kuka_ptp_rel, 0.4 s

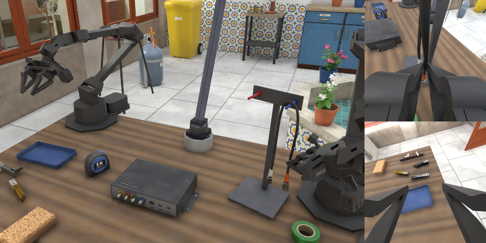R joints -12 -56 147 20 42 162, 296 -474 204, 75 7 -65, 0 -99 -11, 56. L joints -11 -27 149 43 93 46, 167 350 143, -30 -75 -58, -93 36 2, 5. Camera 839 458 575, -76 -47 -45, -53 85 0

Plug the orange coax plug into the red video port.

R: PTP_REL {A1 6.37, A2 6.48, A3 -7.13, A4 -1.38, A5 1.63, A6 -10.86}
R: GRIP(38.2)
L: PTP_REL {A1 2.35, A2 3.31, A3 -8.54, A4 1.11, A5 5.02, A6 7.94}
L: GRIP(0.0)
